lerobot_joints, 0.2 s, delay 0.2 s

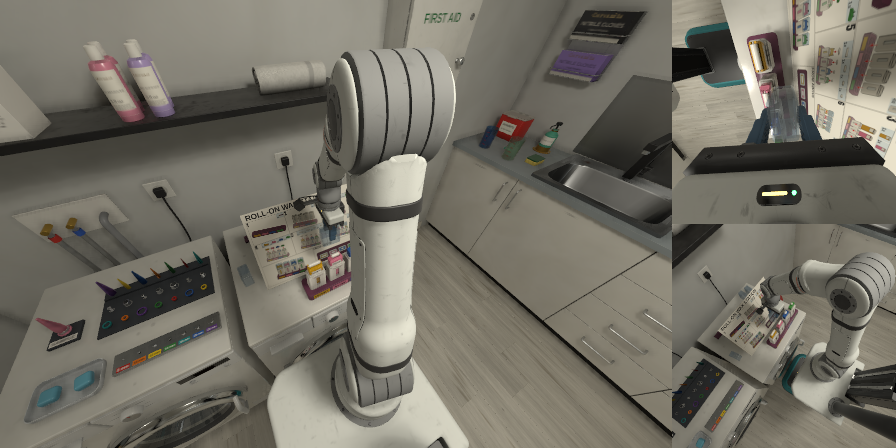R joints 14 11 125 0 42 -102, 449 -98 244, 2 -1 -100, 100 -5 2, 37. Torso joints 604. Base. Camera -4 113 787, 62 -32 -71, -46 -89 0
{"j1.pos": 14.2, "j2.pos": 10.9, "j3.pos": 125.4, "j4.pos": 0.0, "j5.pos": 42.3, "j6.pos": -101.5, "grip.pos": 34, "t1.pos": 603.6, "forward.pos": 0.0, "left.pos": 0.0, "turn_left.pos": 0.0}

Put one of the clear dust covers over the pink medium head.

{"j1.pos": 15.6, "j2.pos": 10.1, "j3.pos": 131.4, "j4.pos": -0.4, "j5.pos": 38.1, "j6.pos": -106.3, "grip.pos": 0, "t1.pos": 603.6, "forward.pos": 0.0, "left.pos": 0.0, "turn_left.pos": 0.0}
